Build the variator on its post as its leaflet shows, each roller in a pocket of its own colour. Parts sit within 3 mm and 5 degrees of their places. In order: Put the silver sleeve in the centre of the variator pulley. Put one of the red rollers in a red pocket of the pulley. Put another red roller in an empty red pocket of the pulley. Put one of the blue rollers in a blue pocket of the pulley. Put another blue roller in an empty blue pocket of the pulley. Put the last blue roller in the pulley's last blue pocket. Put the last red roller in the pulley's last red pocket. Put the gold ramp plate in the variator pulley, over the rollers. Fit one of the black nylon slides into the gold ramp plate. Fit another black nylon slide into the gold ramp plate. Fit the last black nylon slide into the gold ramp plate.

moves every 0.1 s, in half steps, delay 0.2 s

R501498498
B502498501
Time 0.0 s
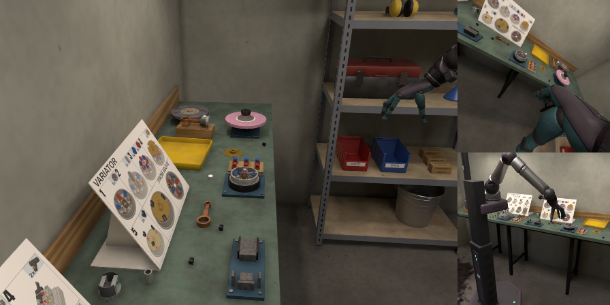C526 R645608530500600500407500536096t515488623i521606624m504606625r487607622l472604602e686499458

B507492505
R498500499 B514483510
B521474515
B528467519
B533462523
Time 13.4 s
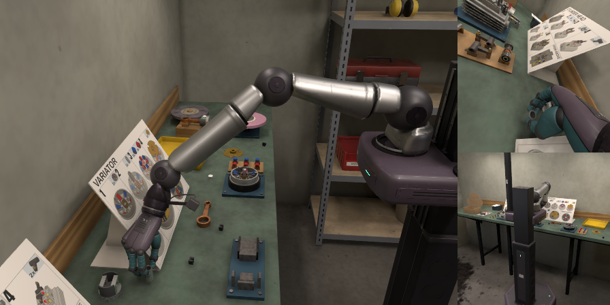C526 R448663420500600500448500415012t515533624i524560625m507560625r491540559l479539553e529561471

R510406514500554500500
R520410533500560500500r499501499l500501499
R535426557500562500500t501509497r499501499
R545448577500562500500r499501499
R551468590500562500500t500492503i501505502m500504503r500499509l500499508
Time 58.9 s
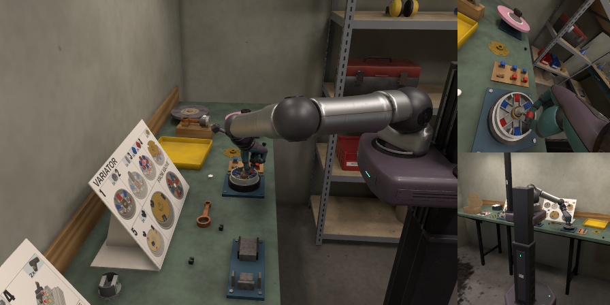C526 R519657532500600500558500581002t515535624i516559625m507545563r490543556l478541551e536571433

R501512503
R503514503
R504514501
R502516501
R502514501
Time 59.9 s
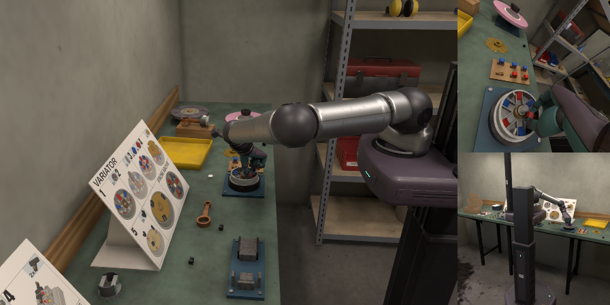C526 R519661532501600501562499579002t515535624i516559625m507545563r490543556l478541551e535574433

Rt501505499i501495499
Rt500499500i500499500
Rt500498500i500502500
Rt500496500i500503500
hold
hold
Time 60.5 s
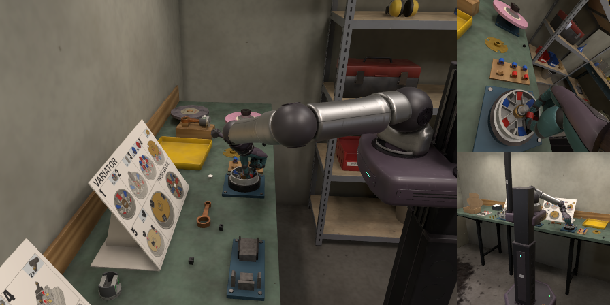C526 R519661532501600501562499579005t515533624i516561625m507545563r490543556l478541551e535574433

hold
hold
R501486503i499501499
R501462503
R502444518499492502500t501498500m500500502r500499501l500499501
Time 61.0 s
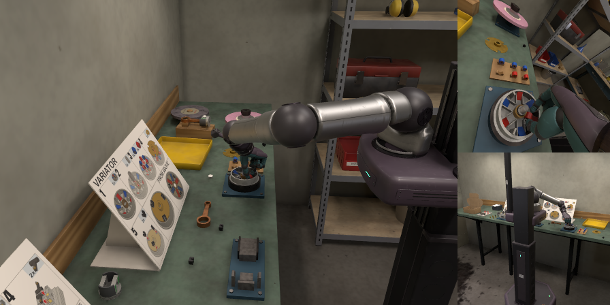C526 R519661532501600501562499579008t515531624i516563625m507545563r490543556l478541551e535574433

R502436543499480502500t500499500i500501500r500497503l501497503
R504450573498466499500t500499500i500501501m500499507r500498506l500498505
R502472596498458499500m500499504r500499504e481458567
R503496607500454500500m500499507r500500503l500500503e477466583
R501510611499452502500t500499500m500500505r500500502l500501503e478464600
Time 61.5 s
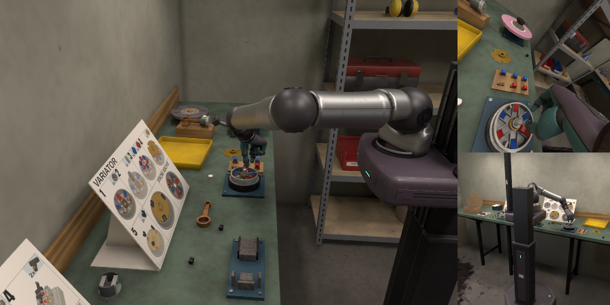C526 R519651542501600500549500587010t515530624i515565625m507544568r490540561l478539555e534565439

R500520608499452502500m499500505r500500502e481462614
R502530604499452502500r500500502l501500502e487460627
R503542584501460503500r500500502
R502548554501472503500m500500501r500500502l501500501
R501544526r500500502l500500501
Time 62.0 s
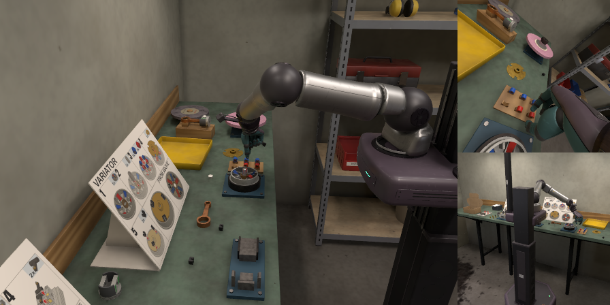C526 R519656564500600499517501599010t515529624i515565625m506543574r490540564l479539558e530557462

hold
hold
hold
hold
hold
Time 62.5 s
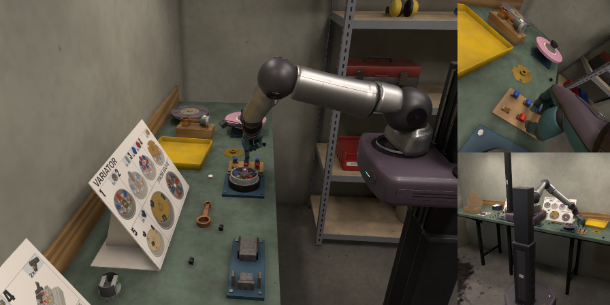C526 R519661567500600500511501599010t515529624i515565625m506543574r490540566l478539559e530558469

hold
hold
R503500499500498500500
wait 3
R496516499t500498500i500502500
R492530499503500499500
R492538499
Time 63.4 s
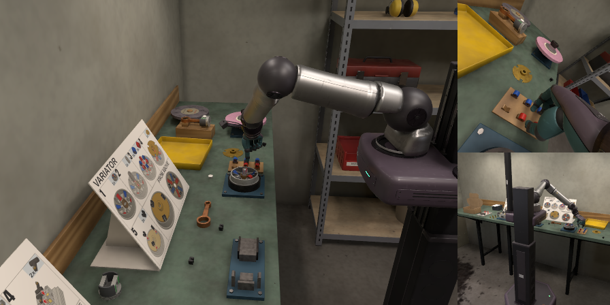C526 R519662567500600499510501599010t515529624i515565625m506543574r490540566l478539559e530558469

R496534501
hold
R502510501
hold
hold
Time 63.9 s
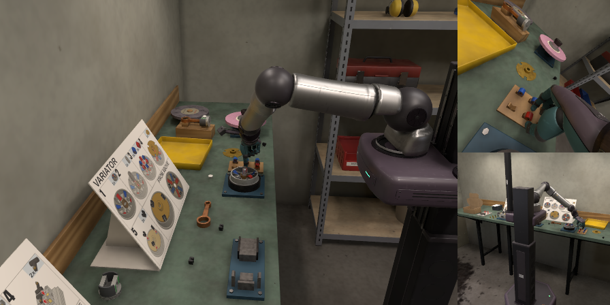C526 R517668567501600501510499600013t515527624i516566625m506543574r490540566l478539559e529564468

hold
Rt500505500i500495500
hold
Ri500495500
Rt500504500i500494500
hold
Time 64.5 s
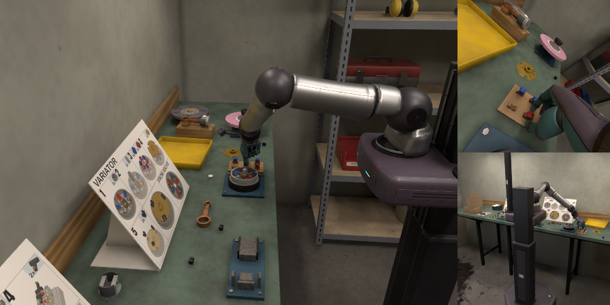C526 R517668567500600501510499599007t515531624i516562626m506543574r490540566l478539559e528564469

Rt500503500
Rt500501500i500496499
Rt500506498i501492497m500500498r500500499l501500499
Rt501510497i502488496m500500497r500500497l501500497
Rt501511496i502489496m500500497
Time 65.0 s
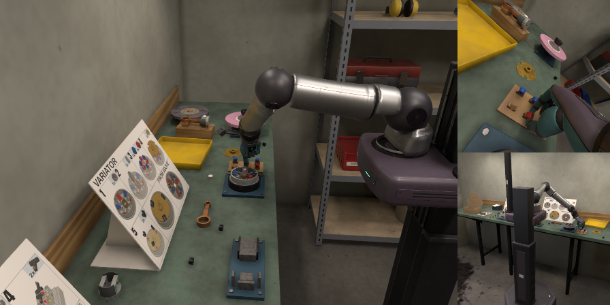C526 R517668567500600501510499599004t515533625i516559626m506543574r490540566l478539559e528564469

R502496501t501512496i502489496m500500497r500500497
R502484501m500500497r500500497l500500498
R501468498499498502500m500500497l500500498
R501442492499488502500m500500497r500500497l500501498
R497420480500478500500m500500497r500500497l501501498
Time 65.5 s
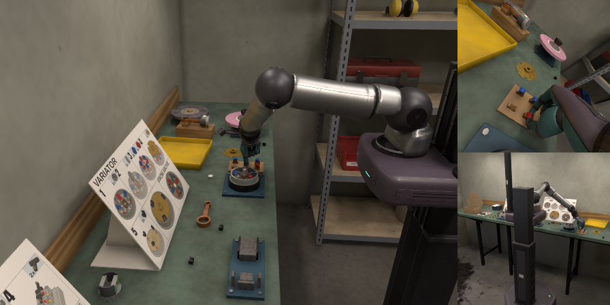C526 R517667567500600501510499599002t515533624i516557625m506544570r490540561l479539556e529562468

R488416449500468500500
R479426416500460500500m500500497r500501498l500501498
R473448389500456500500
R470468375498456499500
R468492374498458499500t502511497m500501498r499501499l500501498
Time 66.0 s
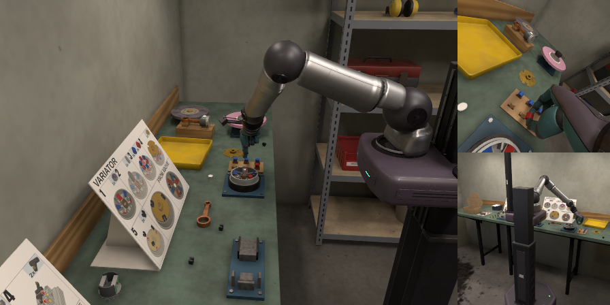C526 R515653558500600501491499600002t515533624i516557625m506544566r491541558l479541553e536540465

R471512384498460499500
R480532419499468502500
R491542454499478502500m500500499r500501499
R497534484
hold
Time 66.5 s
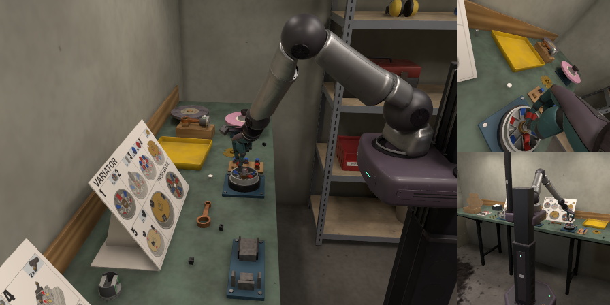C526 R509653535500600500464500593003t515533624i516557625m506545563r490542557l478542551e542531462

hold
hold
hold
R501502503498504499500
R501506503498506499500
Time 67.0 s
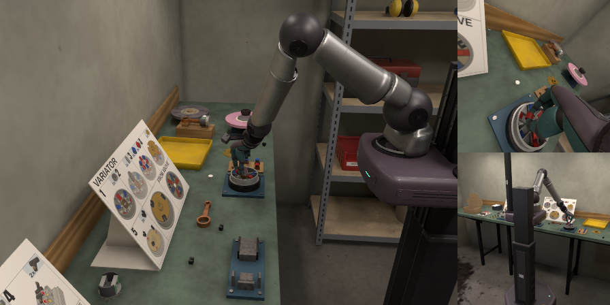C526 R508657534500600500461500592003t515533624i516557625m506545563r490542556l478542551e541532465

R501510503
R501512503
R503514503
R504514501
R502516501
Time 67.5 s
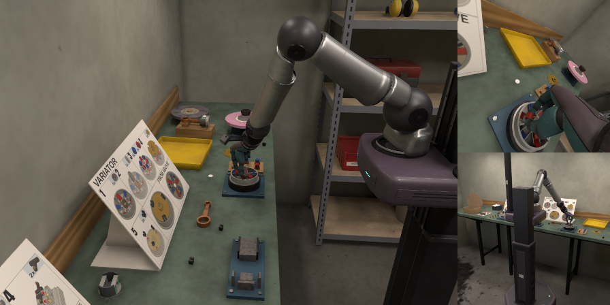C526 R508659534500600499463501593003t515533624i516557625m506545563r490542556l478542551e540534464

R502514501
R502510501
hold
hold
hold
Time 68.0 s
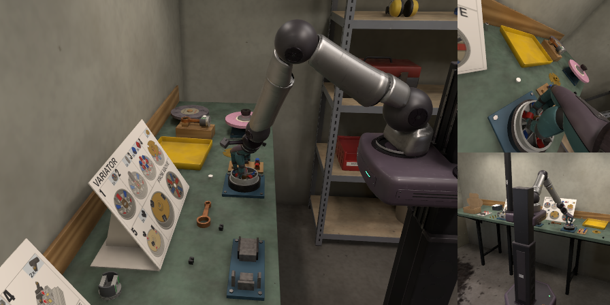C526 R508661534500600499463501593003t515533624i516557625m506545563r490542556l478542551e539536465

Rt501509498i501492498r500501500
Rt500503499i500497499r500501500
Rt500499500i500501500r500499500
R502500501t500496500i500503500r500499500
Rt501496500i500504500
hold
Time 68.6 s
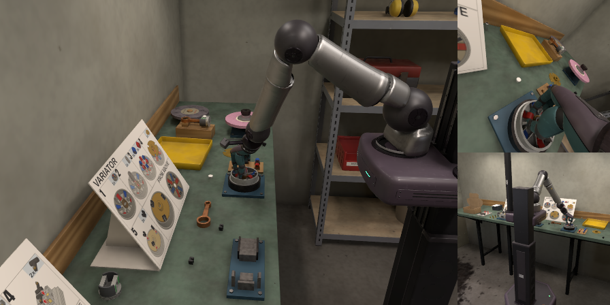C526 R508662534500600499463501593005t515532624i516559626m506545563r490542556l478542550e539536465

Rt501497500
hold
R502496501i500502500
R502476501t501498500
R504452506500502500500i499502500
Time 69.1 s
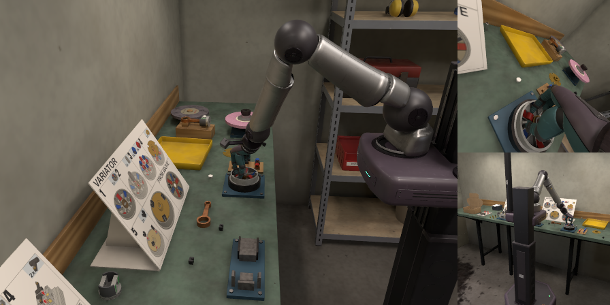C526 R508662534500600499463501593010t515528624i516562625m506545563r490542556l478542550e539536465

R511436536500512500500t501499500i499500500
R522438571500524500500t500501500i499501500m500500502r500500502l500499501
R529460605501534498500t500502500i500501500m500499505r500500504l500499503
R534484626503538499500m500499504r500499503l501498506
R537504636503542499500m500499507r500499506l500499504
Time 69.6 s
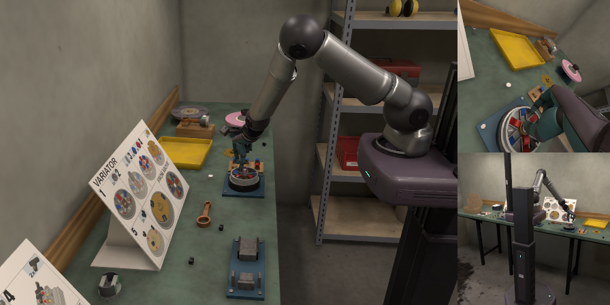C526 R511651543500600499473501596012t516528624i515564626m506544565r490542558l478541552e540533463

R538514638502542501500m500500505
R538524634502542501500r500499504l500500502e459596558
R536534621502538501500m500500502r500500502e464602560
R526546588500528500500m500500502r500500502e471594545
R516550550500518500500m500500502l500500502e482572534
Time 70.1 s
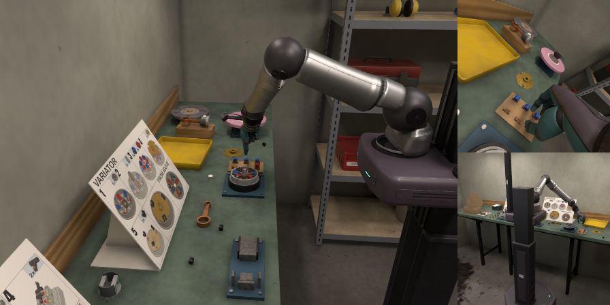C526 R518655571500600500503500600010t516529624i515565626m507543571r490540564l478540557e532550473

R509538522m500500502e490542516
Rr500500501e495522507
hold
Rl501499501
hold
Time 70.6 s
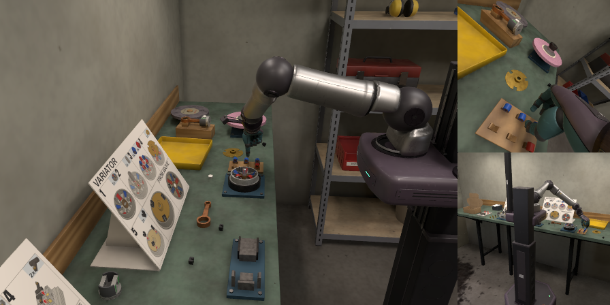C526 R520662578500600500511500599010t516529624i515565626m507543574r490540566l478540559e530560478

hold
R496510499t499498501i499502500
R490520499
R490526499i500501500
R494526500
R498522499501498503500
R502520501
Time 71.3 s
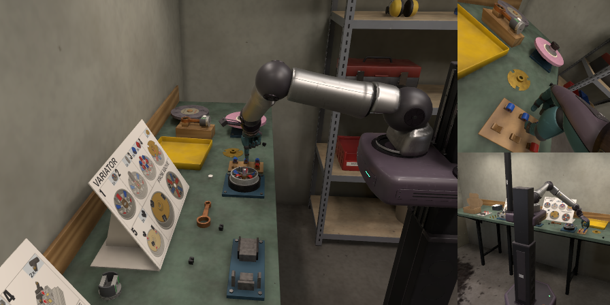C526 R519665578501600500511500599013t515527625i515566626m507543574r490540566l479539560e529563478

hold
R502506501500500500500
hold
hold
R503500499
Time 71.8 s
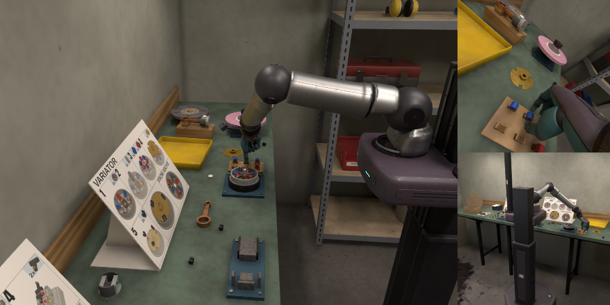C526 R518668578500600500510500600013t515527625i515566626m507543574r490540566l479539560e529565479

hold
Rt500507500i500495500
hold
Rt500507500i500494500
Rt500502499i500498499
Rt500506498i501494498m500500499r500500499l500500499
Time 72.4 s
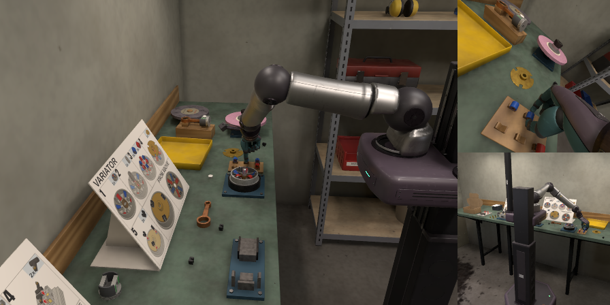C526 R518668578500600500510500600004t515533625i515561626m507543574r490540566l479539560e529565479

Rt501510497i502490497m500500497r500500497l500500497
Rt501513496i502489497
Rm500500497r500500497l501500497
R502492501m500500497r500500497l501501497
R502480501t501511497m500500497
